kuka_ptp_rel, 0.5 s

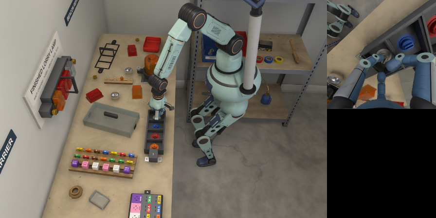R joints -30 35 106 -8 32 22, 398 243 43, 0 -1 -100, 97 26 0, 10, tips 0 -1 147, 17 10 108, -16 9 109. Torso joints 271. Base. Camera 506 1306 1323, -8 -65 -76, -99 12 0

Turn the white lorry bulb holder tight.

PTP_REL {A1 0.25, A2 1.46, A3 -3.65, A4 0.34, A5 1.86, A6 5.85}
GRIP(0.8)
SET_thumb({thumb_x 0.0, thumb_y -0.7, thumb_z 1.0})
